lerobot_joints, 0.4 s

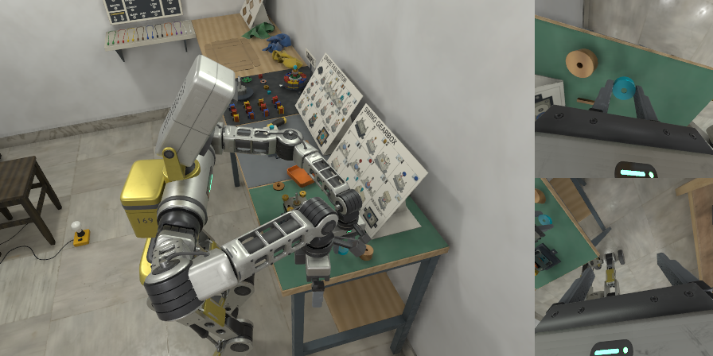R joints -19 128 34 105 -53 89 -147, 380 -309 292, 0 0 -100, 0 -100 0, 110. L joints 85 0 -94 61 -93 84 -12, 502 -41 52, 0 0 -100, -96 -28 0, 37. Torso joints 387. Base. Camera 309 -805 1055, -3 74 -67, 100 0 -5
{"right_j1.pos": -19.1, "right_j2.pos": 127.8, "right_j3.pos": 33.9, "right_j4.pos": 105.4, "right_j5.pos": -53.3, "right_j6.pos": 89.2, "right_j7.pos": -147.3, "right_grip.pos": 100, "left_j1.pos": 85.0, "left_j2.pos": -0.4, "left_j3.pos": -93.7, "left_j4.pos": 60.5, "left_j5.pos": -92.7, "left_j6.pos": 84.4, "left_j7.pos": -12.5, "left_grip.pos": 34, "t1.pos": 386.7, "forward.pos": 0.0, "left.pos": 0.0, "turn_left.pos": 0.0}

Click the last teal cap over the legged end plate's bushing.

{"right_j1.pos": -19.0, "right_j2.pos": 127.8, "right_j3.pos": 33.9, "right_j4.pos": 105.4, "right_j5.pos": -53.3, "right_j6.pos": 89.2, "right_j7.pos": -147.3, "right_grip.pos": 100, "left_j1.pos": 92.2, "left_j2.pos": 13.5, "left_j3.pos": -89.5, "left_j4.pos": 84.1, "left_j5.pos": -88.0, "left_j6.pos": 91.2, "left_j7.pos": -4.1, "left_grip.pos": 24, "t1.pos": 386.7, "forward.pos": 0.0, "left.pos": 0.0, "turn_left.pos": 0.0}
